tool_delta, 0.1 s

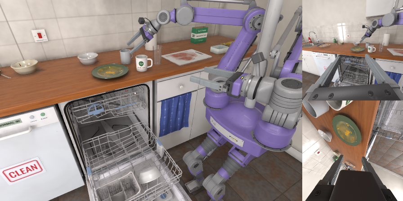R -116 268 947, -76 65 10, 27 45 -85, 59. L 167 240 523, -72 7 69, 69 -4 72, 80. Camera 1382, 0 55 84, 100 1 0

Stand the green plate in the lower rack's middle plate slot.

R521501517508497484495 L500500500
